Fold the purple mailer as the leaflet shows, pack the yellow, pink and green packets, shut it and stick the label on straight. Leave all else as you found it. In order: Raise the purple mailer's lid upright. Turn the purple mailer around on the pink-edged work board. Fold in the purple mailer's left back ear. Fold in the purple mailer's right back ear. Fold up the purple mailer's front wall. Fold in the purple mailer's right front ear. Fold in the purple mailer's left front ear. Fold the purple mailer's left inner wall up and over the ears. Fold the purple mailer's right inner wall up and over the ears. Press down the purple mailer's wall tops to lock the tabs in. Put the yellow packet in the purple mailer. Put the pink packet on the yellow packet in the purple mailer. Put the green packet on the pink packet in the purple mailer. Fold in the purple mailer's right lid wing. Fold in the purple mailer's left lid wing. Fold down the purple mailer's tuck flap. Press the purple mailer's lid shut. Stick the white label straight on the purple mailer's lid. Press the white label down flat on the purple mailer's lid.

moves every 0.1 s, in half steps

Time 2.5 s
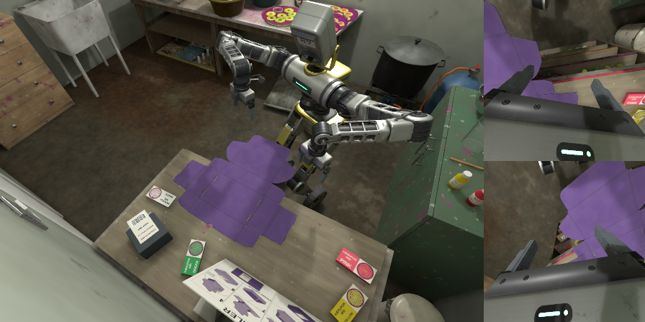C553 R488689457500600500558500419110e470645526 L554707389500600500559500419110e626648389

hold
R500496500 L500496500
R500484500e500484500 L500484500e500484500
R500466500e500466500 L500468500e500466500
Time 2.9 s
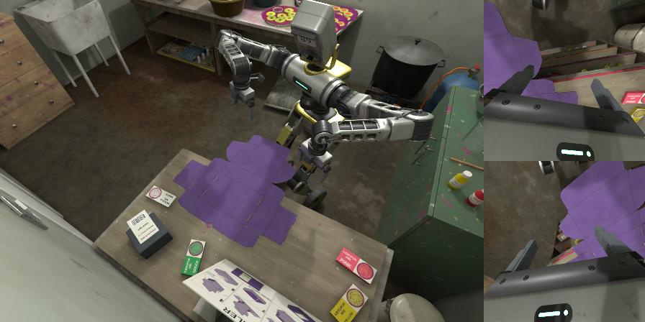C553 R488686457500600500558500419110e470644526 L554704389500600500559500419110e626647389

R500454500e500456500 L500454500e500456500
R500448500e502454499 L500448500e501454502
R500450500e502456499 L500450500e501456502
R500460500e500460500 L500458500e500460500
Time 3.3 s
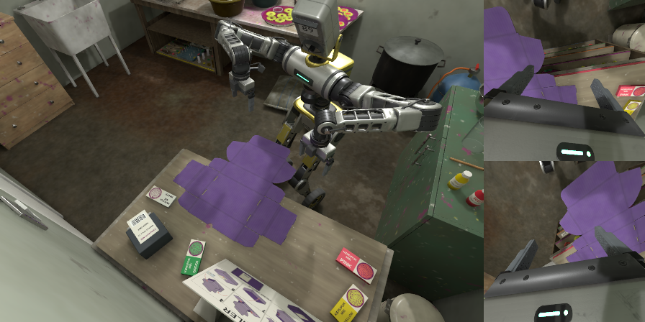C553 R488675457500600500558500419110e470634526 L554693389500600500559500419110e626637389

R500464500e500460500 L500462500e500460500
R500462500e500460500 L500462500e500460500
R500460500e500460500 L500460500e500460500
R500464500e498462501 L500466500e499462498
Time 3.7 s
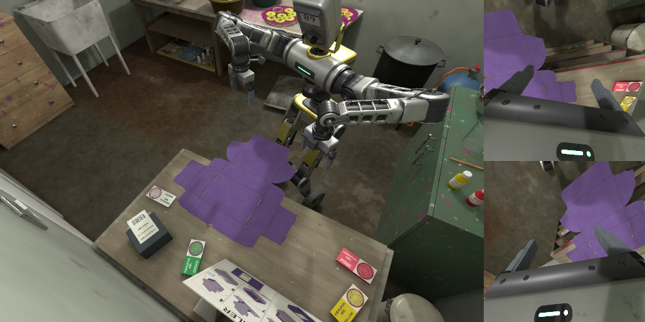C553 R488666457500600500558500419110e470625526 L554685388500600500559500419110e626628389

R500478500e497468500 L500478500e500468497
hold
R500500500
L500500500
